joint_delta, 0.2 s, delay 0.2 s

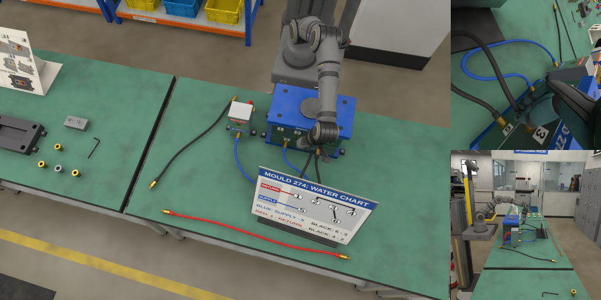R joints -25 44 -16 65 1 86 94, 517 119 131, -26 41 -87, 0 -90 -43, 6, tips 14 27 105, 19 44 106, 3 47 104. Torso joints 582. Base. Camera 1066 21 1268, -37 -17 -91, -27 96 -7

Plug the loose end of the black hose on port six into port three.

R486467500557495482503494t503536481i496474485m501491496 B500500500
